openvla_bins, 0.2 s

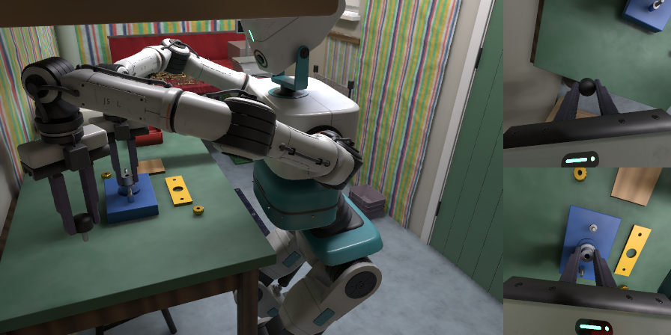R -318 27 1010, -1 89 46, 90 -20 40, 27. L -307 97 716, -2 89 46, 65 -34 68, 35. Base. Camera 561, 1 -89 -46

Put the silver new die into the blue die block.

128 128 128 128 127 127 33 128 128 128 128 128 128 47 128 128 128
